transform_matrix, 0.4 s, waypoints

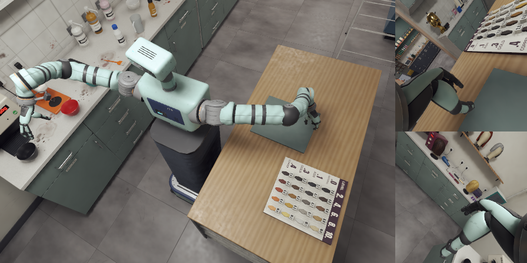R 439 -344 1429, 0 0 -100, 100 0 0, 81, tips 13 -10 103, 18 89 104, 3 90 105. L -317 638 991, 1 -1 -100, -32 -95 0, 24, tips 13 -14 104, 13 -65 105, 6 -37 62. Base. Camera 529 557 2213, -39 -33 -86, -48 87 -12
right matrix: -0.001 1.000 0.001 0.439 1.000 0.001 0.002 -0.344 0.002 0.001 -1.000 1.429; gripper: 0.081; thumb: 0.013 -0.010 0.103; index: 0.018 0.089 0.104; middle: 0.003 0.090 0.105
left matrix: 0.946 -0.323 0.008 -0.317 -0.323 -0.946 -0.007 0.638 0.009 0.004 -1.000 0.991; gripper: 0.024; thumb: 0.013 -0.014 0.104; index: 0.013 -0.065 0.105; middle: 0.006 -0.037 0.062
base: 0.000 0.000 0.000

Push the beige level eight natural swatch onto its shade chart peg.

right matrix: 0.000 1.000 -0.001 0.440 1.000 0.000 0.001 -0.343 0.001 -0.001 -1.000 1.429
left matrix: 0.946 -0.324 0.006 -0.324 -0.324 -0.946 -0.006 0.635 0.007 0.004 -1.000 0.991; thumb: 0.013 -0.013 0.104
base: 0.000 0.001 0.000
